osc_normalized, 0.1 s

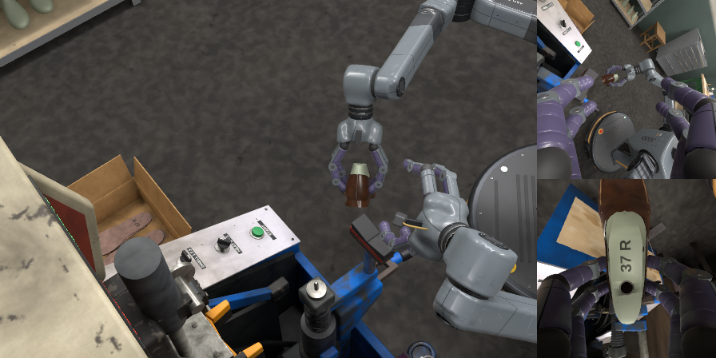R 621 146 596, -3 59 -81, -100 0 4, 52, tips 22 -35 175, 22 37 176, -22 36 175, -22 -35 175. L 518 446 1021, 38 -72 -58, -27 -69 67, 103, tips 22 61 176, 22 -60 176, -22 -60 176, -22 60 176. Camera 583 1131 2130, 15 -53 -83, -99 -15 -8

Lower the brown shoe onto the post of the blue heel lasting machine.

[-0.014, 0.032, 0.144, 0.082, 0.073, -0.037, 0.51, 0.000, 0.000, 0.000, 0.000, 0.000, 0.000, 0.000, 0.000, 0.000, 0.000, 0.000, 0.000, -0.016, -0.009, 0.014, -0.034, -0.008, -0.011, -0.36, 0.000, 0.000, 0.000, 0.000, 0.000, 0.000, 0.000, 0.000, 0.000, 0.000, 0.000, 0.000]
